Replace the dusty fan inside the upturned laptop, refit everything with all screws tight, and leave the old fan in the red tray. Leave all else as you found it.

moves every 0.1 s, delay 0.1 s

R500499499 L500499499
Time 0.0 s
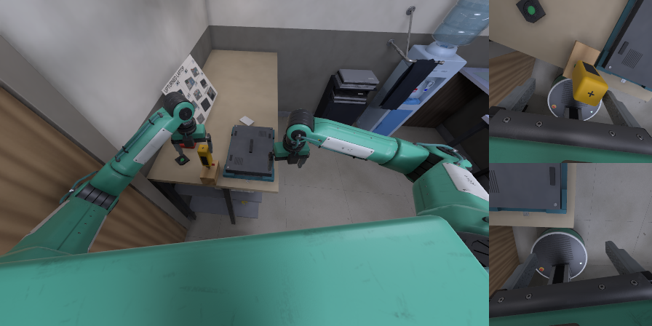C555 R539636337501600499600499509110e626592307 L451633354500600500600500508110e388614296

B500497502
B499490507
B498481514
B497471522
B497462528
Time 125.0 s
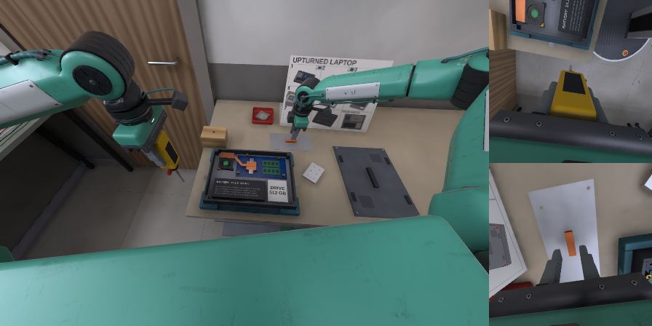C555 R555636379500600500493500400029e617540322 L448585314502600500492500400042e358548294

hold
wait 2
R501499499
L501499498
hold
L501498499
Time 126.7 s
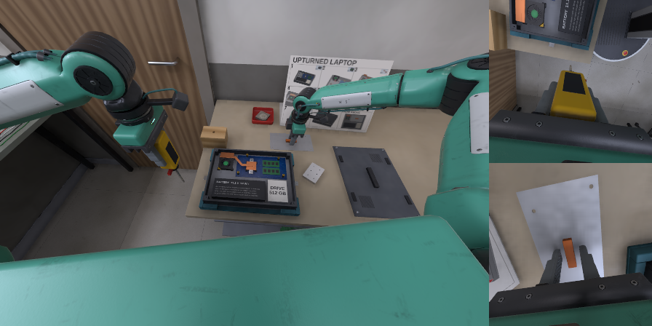C555 R555644378500600500492500400029e616544324 L448585314502600500492500400042e358548294

R500499499500500500471
hold
hold
hold
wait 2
R500491499
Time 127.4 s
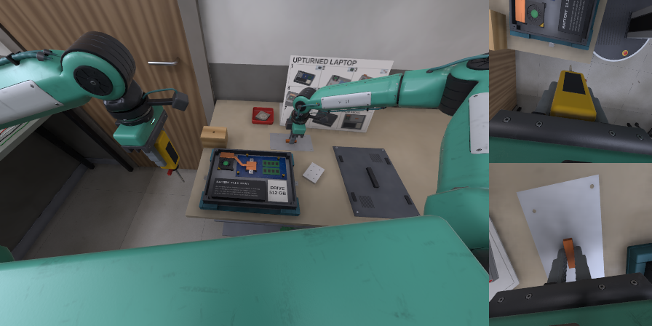C555 R555644378500600500492500400013e616544324 L448585314502600500492500400042e358548294

R499481498
R494467492e500481497
R486459484e500477496
R474462473
R463473462
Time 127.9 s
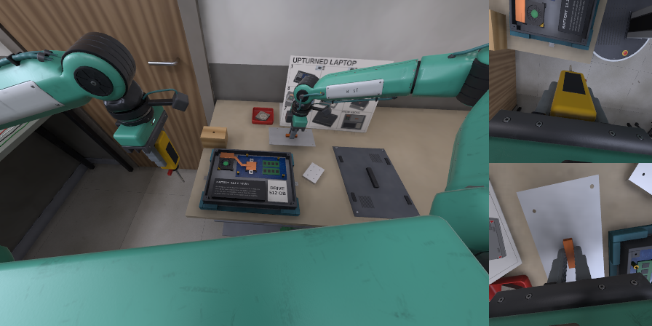C555 R548628372500600500492500400013e617535322 L448585314502600500492500400042e358548294

R456486456
R454496454e476490512
R455502454
R457504456500501500500
R466506464
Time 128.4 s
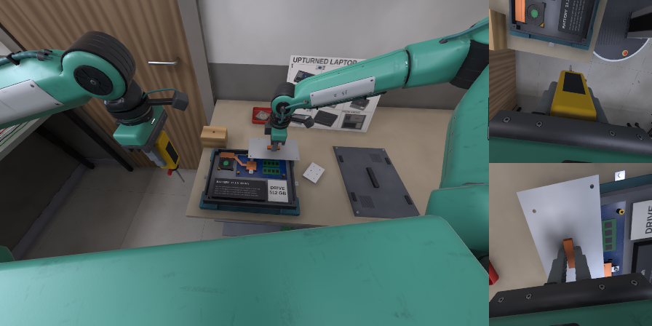C555 R524626348501600500491501400013e604529328 L448585314502600500492500400042e358548294

R476507474
R487506485
R495505493
R499503497
hold
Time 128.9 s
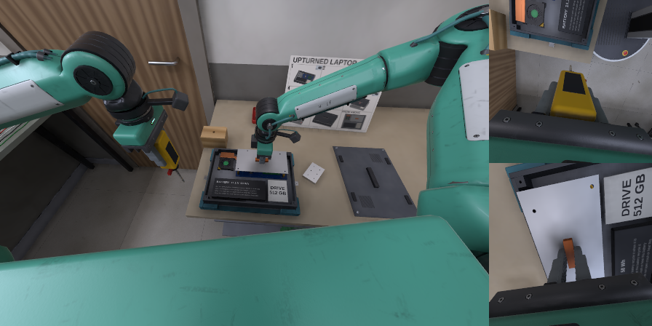C555 R517629341501600500491500400013e598531331 L448585314502600500492500400042e358548294

hold
hold
R500504498
R500509497e495504503
R500509498e495504503
R500507499e498504502
